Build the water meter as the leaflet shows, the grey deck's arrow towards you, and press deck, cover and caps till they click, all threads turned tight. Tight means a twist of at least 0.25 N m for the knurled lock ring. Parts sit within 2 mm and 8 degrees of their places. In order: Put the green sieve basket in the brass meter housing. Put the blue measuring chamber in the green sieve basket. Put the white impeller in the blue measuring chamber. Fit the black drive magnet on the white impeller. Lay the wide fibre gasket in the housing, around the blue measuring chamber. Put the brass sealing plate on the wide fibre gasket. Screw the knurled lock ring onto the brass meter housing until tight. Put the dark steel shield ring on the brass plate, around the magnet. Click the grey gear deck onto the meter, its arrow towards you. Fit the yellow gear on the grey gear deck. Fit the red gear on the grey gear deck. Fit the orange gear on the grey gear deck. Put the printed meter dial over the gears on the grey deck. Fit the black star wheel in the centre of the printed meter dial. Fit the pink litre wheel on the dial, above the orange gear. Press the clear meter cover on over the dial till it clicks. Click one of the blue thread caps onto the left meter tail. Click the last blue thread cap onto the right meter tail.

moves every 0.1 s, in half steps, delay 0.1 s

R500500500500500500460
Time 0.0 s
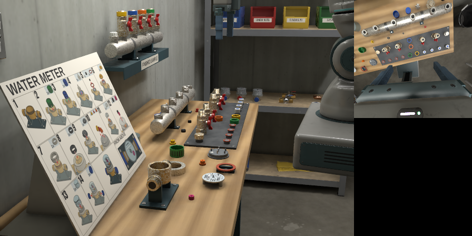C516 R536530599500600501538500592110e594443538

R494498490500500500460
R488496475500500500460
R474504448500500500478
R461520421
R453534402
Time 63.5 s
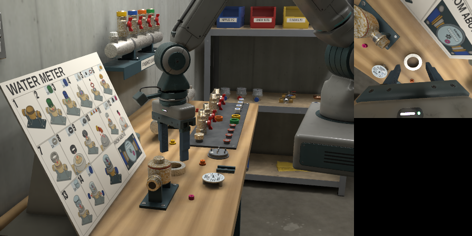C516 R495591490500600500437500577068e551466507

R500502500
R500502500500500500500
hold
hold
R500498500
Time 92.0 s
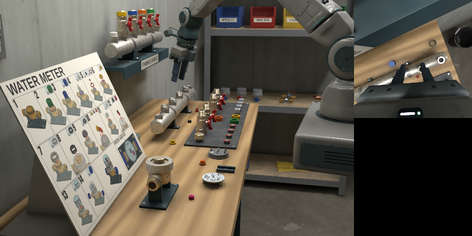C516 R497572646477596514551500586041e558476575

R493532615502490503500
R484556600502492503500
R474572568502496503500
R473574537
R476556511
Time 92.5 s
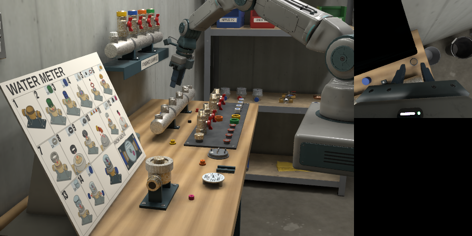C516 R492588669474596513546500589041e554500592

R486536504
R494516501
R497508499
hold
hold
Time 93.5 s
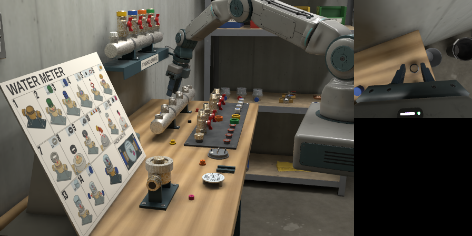C516 R491592669474595514546500589041e553504593

R512506497
R512510497
R506512499
R502520499
R498526501
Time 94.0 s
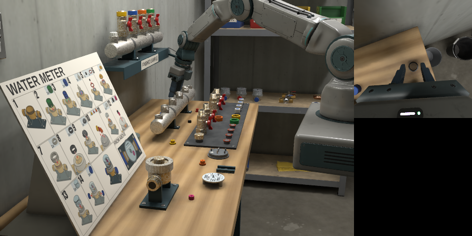C516 R493595668474595514546500589041e554504593

R498522501
R498514501
hold
hold
R500500500500500500486
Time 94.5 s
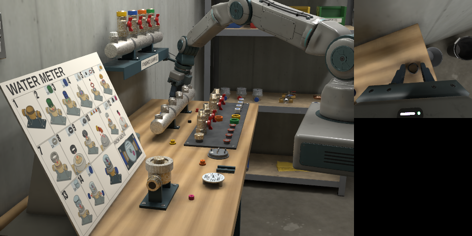C516 R493598669474595514546500589041e553506594

hold
hold
hold
hold
hold
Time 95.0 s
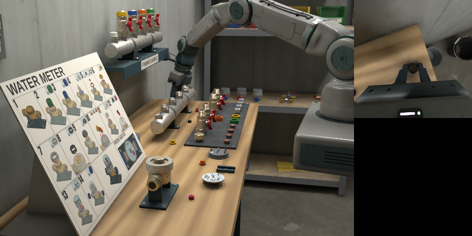C516 R493598669474595514546500589029e553506594

R504478500
R511450498
R520414495
R526392489
R527386466
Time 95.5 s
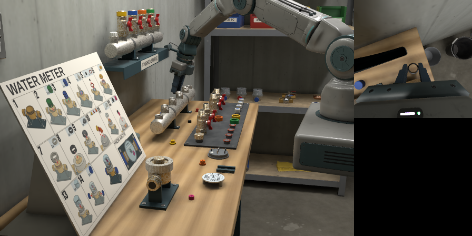C516 R497582668474595514546500589029e557494591

R521400440
R510430409
R501460386
R494482374
R491490372e502440416
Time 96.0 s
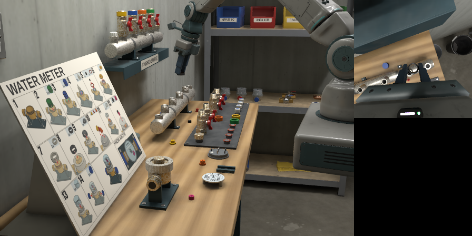C516 R498566639473595514546500589029e562470572

R489494373
R489496373
R492494373
R491494372
R491494372
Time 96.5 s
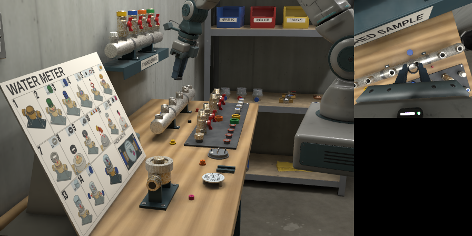C516 R496564605473595514546500589029e564458551

R490494374
R490494374
R491494372
R491494372
R489494373
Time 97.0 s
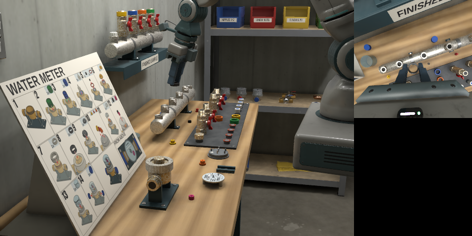C516 R493563574473595514546500589029e569452533

R490496374
R490496374
R490496374
R492500373
R493506372
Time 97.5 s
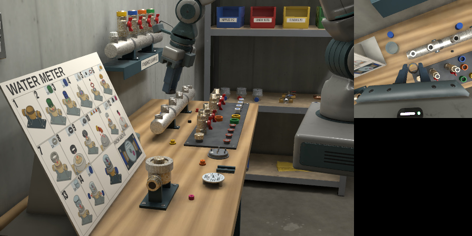C516 R491562540474595514546500589029e573450517

R493510372
R494514374
R495518376e497518430
R495520376e495522427
R495520371500500500500e495524431
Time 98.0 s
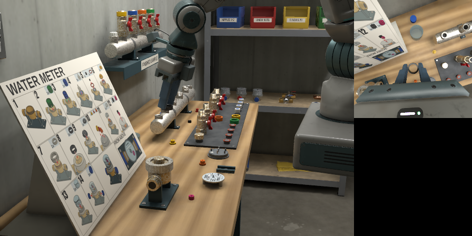C516 R489566506474596514546500589029e572454500

R496520373
R497520375
R495518376
R496518377
R496518389
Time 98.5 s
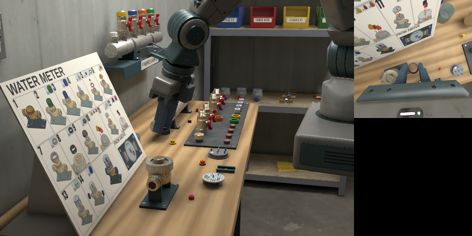C516 R488571472474596514546500589029e571462482

R496516405
R496514438
R499512466
R498506485
R498502492
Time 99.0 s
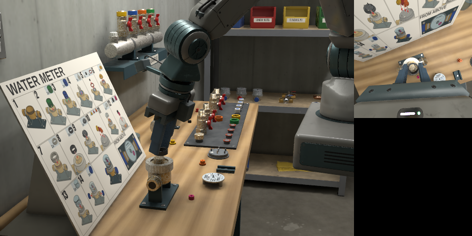C516 R488575456474596514546500589029e570468474

hold
R500500500
hold
hold
hold
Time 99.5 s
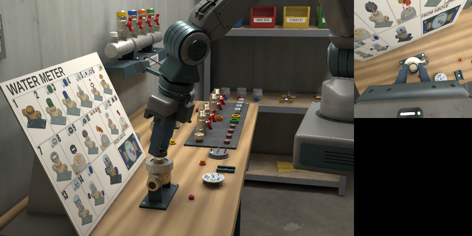C516 R487575456474596513546500589029e570468474

hold
hold
R500502500
R498504501
R497506502503500501500
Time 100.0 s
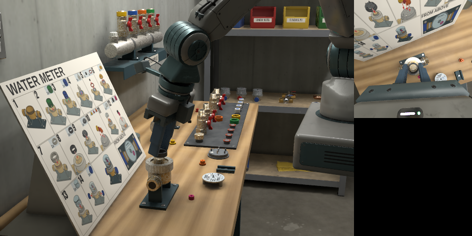C516 R487576456474596514546500589029e570469474

R498508501
R500510500500500500500
R500512500
R500512500
R500510500
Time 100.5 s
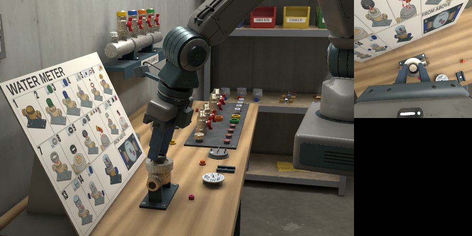C516 R487578456474595514546500589029e569470473

R501506502
hold
hold
R500500500
hold
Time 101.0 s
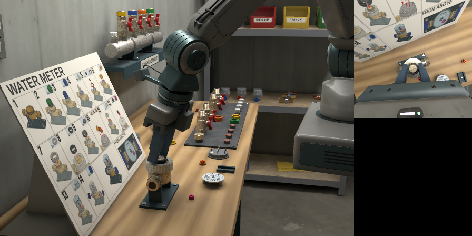C516 R487579456474595514546500589029e569471473

R500500500500500500506
hold
hold
hold
hold
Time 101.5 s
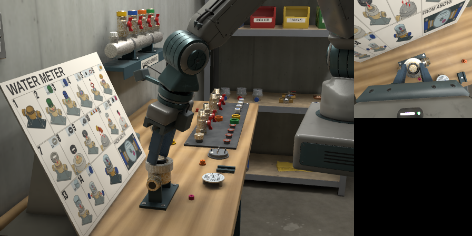C516 R487579456474595514546500589035e569471473

hold
R506486506500502500500
R518472515499506498531
R544476540497512495500
R570490561496518493500
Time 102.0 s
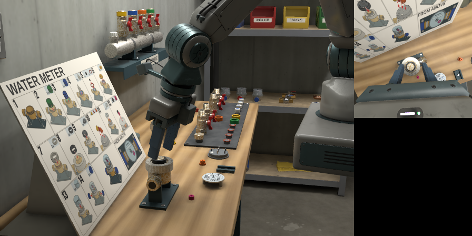C516 R491575460476596514550500586066e572466476

R585502576494524490500
R592506583491530489500
R587510591491534489500
R581510596490536487500
R566512603489536488500
